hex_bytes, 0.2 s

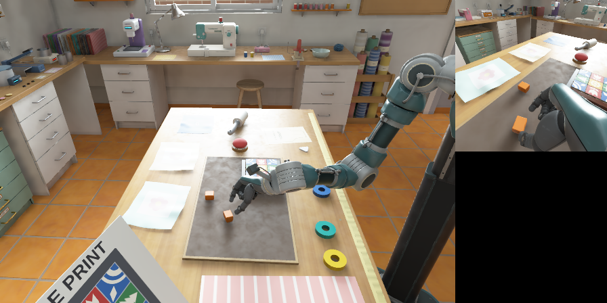R 12 635 696, -53 83 -15, -28 0 96, 24, tips 15 19 124, 15 74 125, 6 44 74, -10 40 66, -22 39 59. Base. Camera 702, -1 54 84, 100 2 0

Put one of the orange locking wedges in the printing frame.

8148108CF8127FB7E9C05800800800800800800800800800800800800800800800800800800
